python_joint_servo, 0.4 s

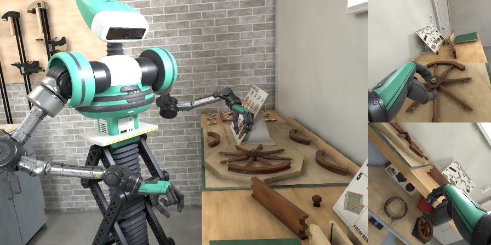R joints -9 50 -33 119 29 -19 -6, 369 -102 854, 36 20 -91, 58 71 39, 26, tips 15 26 124, 24 67 125, 6 67 125, -10 40 66, -21 39 60. L joints -34 29 47 119 90 -68 -29, 320 402 989, 19 -40 -90, -95 17 -28, 34, tips 15 -22 125, 24 -71 125, 6 -71 125, -10 -40 66, -22 -39 59. Torso joints 354. Base. Camera 986 -684 1344, -66 71 -23, 74 67 -7
right.servo_j([-0.151, 0.873, -0.576, 2.083, 0.515, -0.334, -0.101])
right.gripper.move(0.026)
right.move_thumb(0.015, 0.026, 0.124)
right.move_index(0.024, 0.067, 0.125)
right.move_middle(0.006, 0.067, 0.125)
right.move_ring(-0.010, 0.040, 0.066)
right.move_little(-0.021, 0.039, 0.060)
left.servo_j([-0.593, 0.503, 0.828, 2.075, 1.573, -1.183, -0.512])
left.gripper.move(0.034)
left.move_thumb(0.015, -0.022, 0.125)
left.move_index(0.024, -0.071, 0.125)
left.move_middle(0.006, -0.071, 0.125)
left.move_ring(-0.010, -0.040, 0.066)
left.move_little(-0.022, -0.039, 0.059)
torso.move(0.354)
base.move(0.000, 0.000, 0.000)

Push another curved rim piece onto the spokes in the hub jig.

right.servo_j([-0.152, 0.872, -0.575, 2.084, 0.513, -0.335, -0.101])
right.move_thumb(0.015, 0.027, 0.124)
right.move_middle(0.006, 0.068, 0.125)
right.move_ring(-0.010, 0.041, 0.066)
left.servo_j([-0.747, 0.339, 1.053, 2.099, 1.552, -1.192, -0.455])
left.move_middle(0.006, -0.072, 0.125)
left.move_little(-0.022, -0.039, 0.060)
